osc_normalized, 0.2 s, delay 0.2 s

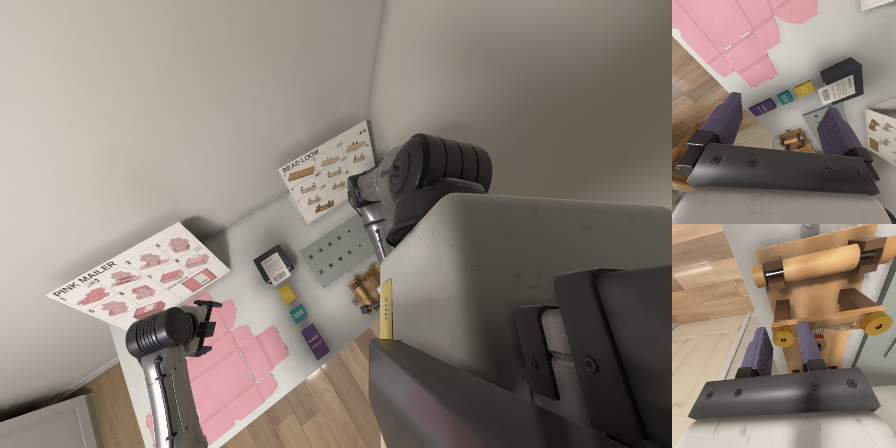R -16 -116 112, 0 0 -100, 63 -77 0, 33. L 498 4 328, 0 0 -100, 0 -100 0, 94. Base. Head -86 69. Camera 164 -56 976, 3 -36 -93, -100 -7 0

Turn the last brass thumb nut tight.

[0.000, 0.000, 0.000, 0.000, 0.000, 0.000, 1.00, 0.000, 0.000, 0.000, 0.000, 0.000, 0.000, -1.00, 0.000, 0.000, 0.000, 0.000, 0.000]
